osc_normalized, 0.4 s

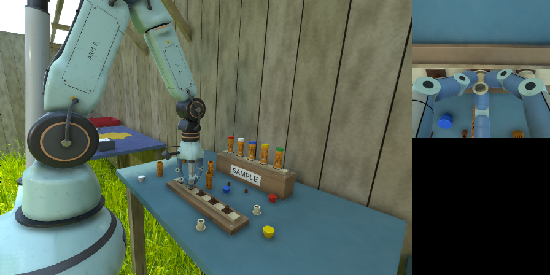R 297 -29 50, 0 -1 -100, 49 87 -1, 11, tips 0 -14 145, 10 6 145, -13 9 145. Base. Camera -57 -517 346, 64 74 -22, 76 -65 2

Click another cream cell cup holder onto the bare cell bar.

[0.001, 0.000, 0.056, 0.000, 0.000, 0.000, 0.74, 0.000, -0.193, 0.106, 0.204, 0.122, 0.152, -0.203, 0.122, 0.145, 0.000, 0.000, 0.000]
